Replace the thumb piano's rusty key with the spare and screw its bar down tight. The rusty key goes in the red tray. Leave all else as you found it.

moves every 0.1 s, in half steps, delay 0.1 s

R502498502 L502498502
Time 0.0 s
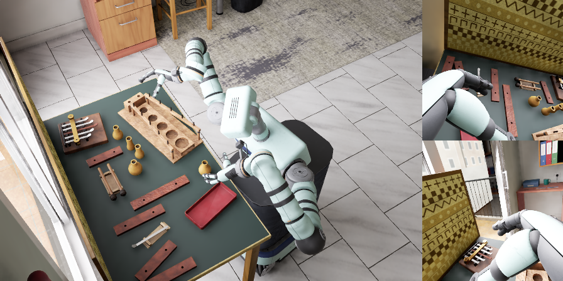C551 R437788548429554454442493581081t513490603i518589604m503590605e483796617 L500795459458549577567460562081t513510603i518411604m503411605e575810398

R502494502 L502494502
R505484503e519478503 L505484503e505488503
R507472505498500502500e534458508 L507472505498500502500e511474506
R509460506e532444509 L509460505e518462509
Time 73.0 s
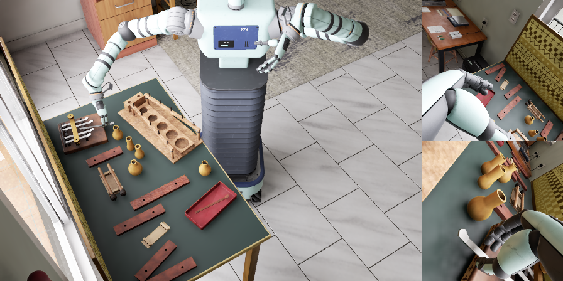C551 R373872578489599493537498407020t513523604i517555605m504556605e401806660 L539738532415549517494459591081t513510603i518411604m503411605e633746573

hold
hold
R509504505497502500500i500501500
R518510506496502499500
R513512506
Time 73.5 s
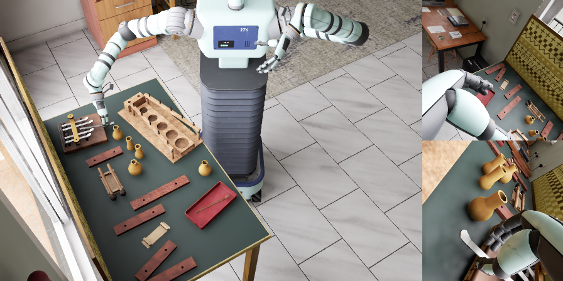C551 R374873578489599492537497407021t513523604i517556605m504556605e403807662 L538738532415549517494459591081t513510603i518411604m503411605e633746573

R508512503498500499500
R503506502
R502500501
hold
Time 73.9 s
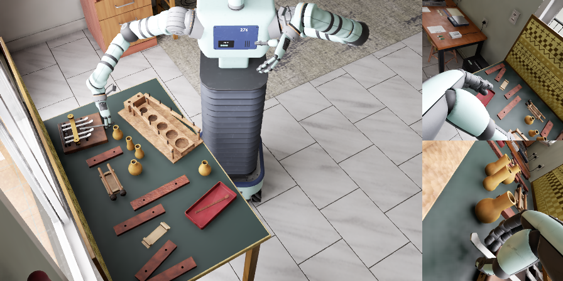C551 R375876578489599491536496407021t513523604i517556605m504556605e404809662 L538738532415549517494459591081t513510603i518411604m503411605e633746573

hold
hold
R503494502497500500500
hold
R502496504500500500500
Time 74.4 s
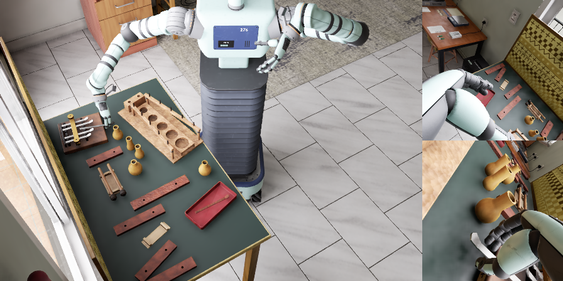C551 R375876578489599490536495407021t513523604i517556605m504556605e404809662 L538738532415549517494459591081t513510603i518411604m503411605e633746573

R500496503
hold
Rt500502500i500497500m500497500
Rt500504500i500495500m500495500
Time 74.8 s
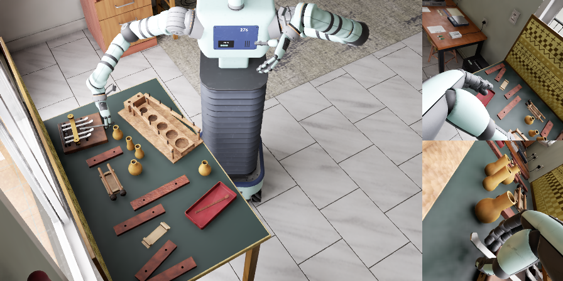C551 R375876579490599490536495407020t513523604i517556605m504555605e404809662 L538738532415549517494459591081t513510603i518411604m503411605e633746573

Ri500495500m500495500
Rt500504500i500495500m500495500
Rt500503500i500495500m500495500
Rt500503500i500495500m500495500
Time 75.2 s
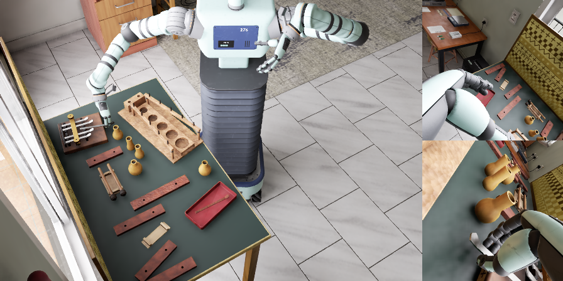C551 R375876579490599490536495407010t513527604i517550606m504549606e404809662 L538738532415549517494459591081t513510603i518411604m503411605e633746573

Rt500504500i500494500m500494500
Rt500499500i500494500m500500499
Rt500504499i500498499m500498499
Rt501509497i500496497m500497498
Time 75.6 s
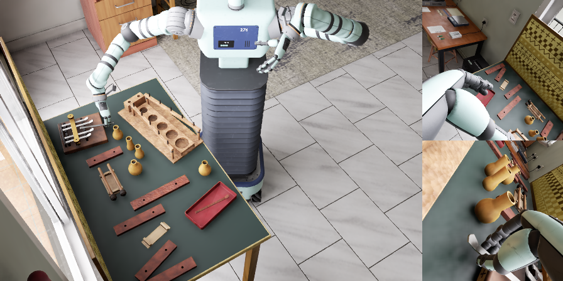C551 R375876579490599490536495407008t513526605i518546607m503547606e404809662 L539738532415549517494459591081t513510603i518411604m503411605e633746573

Rt501511497i500496497
Rt501512497i500494497m500495499
hold
Rt501510497m500495498
hold
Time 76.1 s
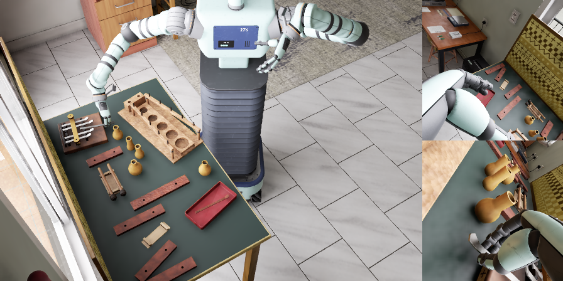C551 R375876579490599490536495407006t513528605i518546606m503546606e404809662 L539738532415549517494459591081t513510603i518411604m503411605e633746573

R502496501501500498500
R499486502506500489500
R496476502511500480500
R494470501513498477500
R491470498511498476500
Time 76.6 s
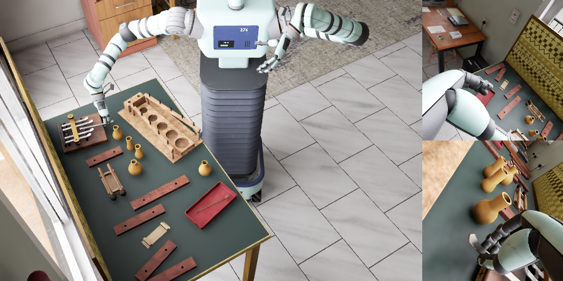C551 R375874579497600495536496407006t513528605i518546606m503546606e402806659 L539738532415549517494459591081t513510603i518411604m503411605e633746573

R484480495508500483500
R479492494
R482500494498500506500
R484504495496500512500
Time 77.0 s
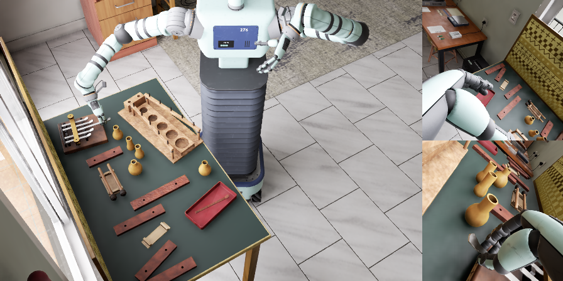C551 R371870577509600501537497407006t513528605i518546606m503546606e398804652 L538738532415549517494459591081t513510603i518411604m503411605e633746573

R491502498
R499500502
hold
hold
